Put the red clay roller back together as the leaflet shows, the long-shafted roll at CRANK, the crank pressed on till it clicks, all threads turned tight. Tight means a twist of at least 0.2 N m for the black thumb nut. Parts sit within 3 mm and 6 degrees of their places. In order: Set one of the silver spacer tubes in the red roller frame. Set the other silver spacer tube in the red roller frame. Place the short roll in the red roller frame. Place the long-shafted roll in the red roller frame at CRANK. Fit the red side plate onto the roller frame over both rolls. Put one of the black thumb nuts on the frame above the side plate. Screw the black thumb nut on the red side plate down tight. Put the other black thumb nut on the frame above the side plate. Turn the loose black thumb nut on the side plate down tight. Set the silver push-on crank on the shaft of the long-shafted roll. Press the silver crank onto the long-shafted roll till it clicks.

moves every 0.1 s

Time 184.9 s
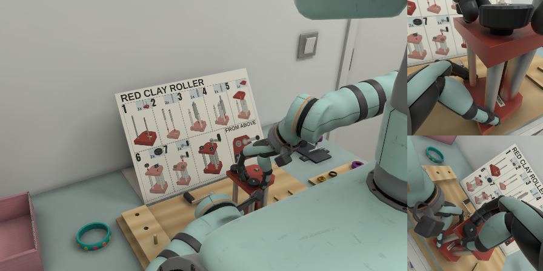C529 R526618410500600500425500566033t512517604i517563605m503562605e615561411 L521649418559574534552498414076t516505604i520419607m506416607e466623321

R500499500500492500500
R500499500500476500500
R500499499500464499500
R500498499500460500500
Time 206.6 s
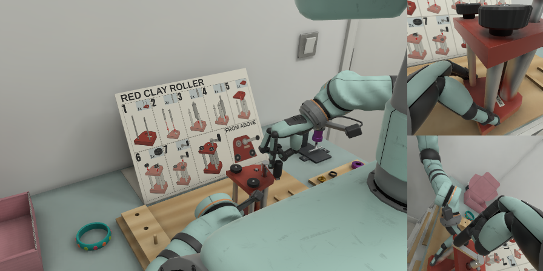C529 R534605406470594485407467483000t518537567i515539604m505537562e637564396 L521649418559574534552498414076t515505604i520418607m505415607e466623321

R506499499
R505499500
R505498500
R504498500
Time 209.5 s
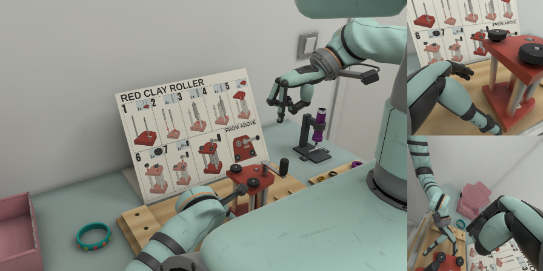C529 R536579407470594485407467483000t518537567i515539604m505537562e638551395 L510640412557574535552500415081t513515602i518407602m503407604e458623316

L471487483e475498486
L472489484t500499500e474496486
L477491487
L485494491
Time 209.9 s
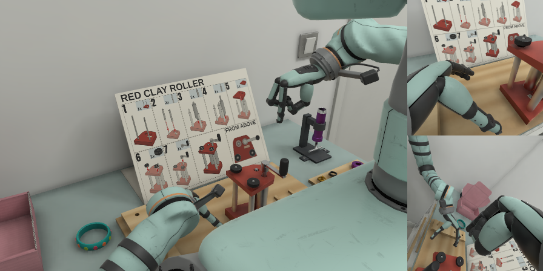C529 R535579407470594485407467483000t518537567i515539604m505537562e638551395 L500636405557574535552500415081t513514602i518408603m503407604e448622309

L492496495
hold
hold
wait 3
R499498498
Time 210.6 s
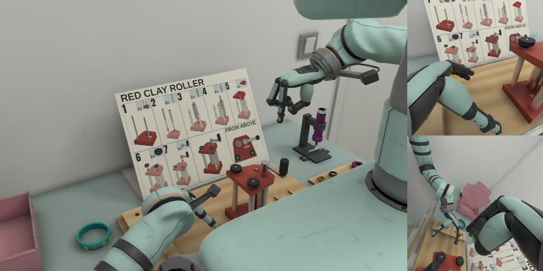C529 R536579407470594485407467483000t518537567i515539604m505537562e638551395 L499635405557574535552500415081t513514602i518408603m503407604e447622308

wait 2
R500498498
Rt500500506i499508502m500500503
Rt498493525i498524504m499504519
Rt496473536i500536503m498523537
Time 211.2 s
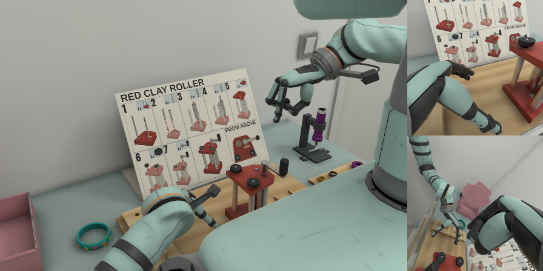C529 R536579406470594485407467483000t517535583i513552608m505537574e638551394 L499635405557574535552500415081t513514602i518408603m503407604e447622308

Rt496457529i502540499m498544538
Rt497461514i503527497m499544524
Rt499474501i503517496m500533507
Ri503507498m500516500
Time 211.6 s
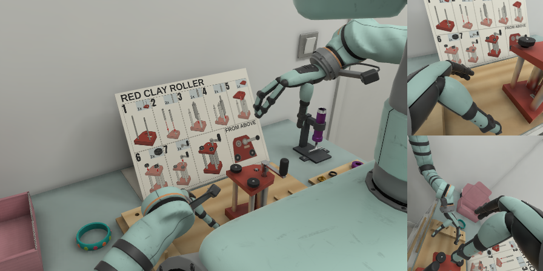C529 R536579406470594485407467483080t513493604i516587605m503585606e638551395 L499635405557574535552500415081t513514602i518408603m503407604e447622308

Ri502504499
hold
hold
hold
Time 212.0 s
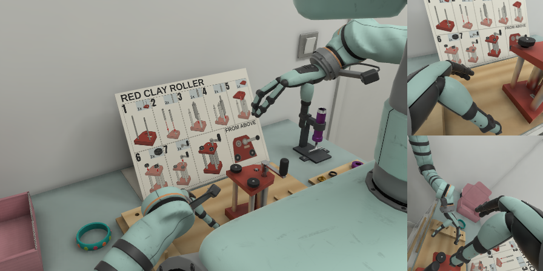C529 R536579406470594485407467483081t513490603i518589604m503589606e638551395 L499635405557574535552500415081t513514602i518408603m503407604e447622308

hold
hold
hold
hold
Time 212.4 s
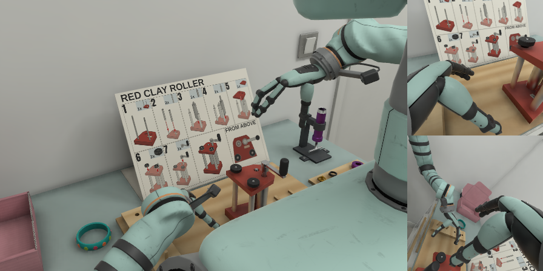C529 R536579406470594485407467483081t513490603i518589604m503589606e638551395 L499635405557574535552500415081t513514602i518408603m503407604e447622308

done
